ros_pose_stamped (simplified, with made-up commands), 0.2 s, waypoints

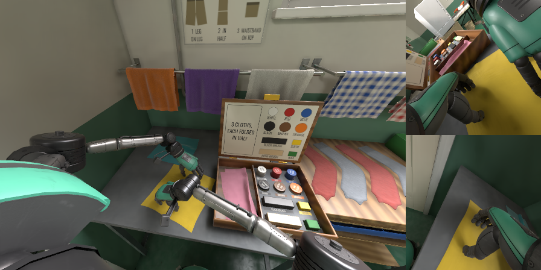R 270 293 18, 1 2 -100, -2 100 2, 59, tips 15 10 125, 21 84 126, 4 84 126, -13 84 122, -28 87 110. L 429 279 17, 0 -3 -100, -1 100 -3, 60, tips 15 -10 125, 21 -84 126, 4 -84 125, -12 -85 122, -27 -87 109. Base. Head 26 35. Camera 102 39 593, 70 36 -62, 44 -90 -2
right_pose: {position: {x: 0.2703, y: 0.2935, z: 0.0176}, orientation: {x: -0.008, y: 1.000, z: 0.008, w: 0.005}}
right_gripper: {position: 0.0592}
right_thumb: {thumb_x: 0.0148, thumb_y: 0.0098, thumb_z: 0.1245}
right_index: {index_x: 0.0210, index_y: 0.0841, index_z: 0.1256}
right_middle: {middle_x: 0.0036, middle_y: 0.0838, middle_z: 0.1257}
right_ring: {ring_x: -0.0130, ring_y: 0.0844, ring_z: 0.1220}
right_little: {little_x: -0.0280, little_y: 0.0870, little_z: 0.1096}
left_pose: {position: {x: 0.4288, y: 0.2785, z: 0.0172}, orientation: {x: 0.006, y: -1.000, z: 0.013, w: 0.002}}
left_gripper: {position: 0.0597}
left_thumb: {thumb_x: 0.0152, thumb_y: -0.0096, thumb_z: 0.1248}
left_index: {index_x: 0.0208, index_y: -0.0842, index_z: 0.1257}
left_middle: {middle_x: 0.0043, middle_y: -0.0844, middle_z: 0.1255}
left_ring: {ring_x: -0.0122, ring_y: -0.0854, ring_z: 0.1217}
left_little: {little_x: -0.0274, little_y: -0.0868, little_z: 0.1093}
base: {forward: 0.0000, left: 0.0000, turn_left: 0.000}
head: {pan: 0.451, tilt: 0.619}

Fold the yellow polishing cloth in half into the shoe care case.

right_pose: {position: {x: 0.2704, y: 0.2936, z: 0.0142}, orientation: {x: -0.007, y: 1.000, z: 0.008, w: 0.006}}
right_gripper: {position: 0.0596}
right_thumb: {thumb_x: 0.0149, thumb_y: 0.0095, thumb_z: 0.1245}
right_index: {index_x: 0.0209, index_y: 0.0843, index_z: 0.1256}
right_middle: {middle_x: 0.0037, middle_y: 0.0840, middle_z: 0.1258}
right_ring: {ring_x: -0.0129, ring_y: 0.0846, ring_z: 0.1220}
right_little: {little_x: -0.0279, little_y: 0.0870, little_z: 0.1097}
left_pose: {position: {x: 0.4289, y: 0.2787, z: 0.0148}, orientation: {x: 0.006, y: -1.000, z: 0.013, w: 0.002}}
left_gripper: {position: 0.0598}
left_thumb: {thumb_x: 0.0153, thumb_y: -0.0092, thumb_z: 0.1248}
left_middle: {middle_x: 0.0043, middle_y: -0.0836, middle_z: 0.1254}
left_ring: {ring_x: -0.0122, ring_y: -0.0856, ring_z: 0.1217}
left_little: {little_x: -0.0273, little_y: -0.0869, little_z: 0.1092}
base: {forward: -0.0001, left: 0.0001, turn_left: 0.001}
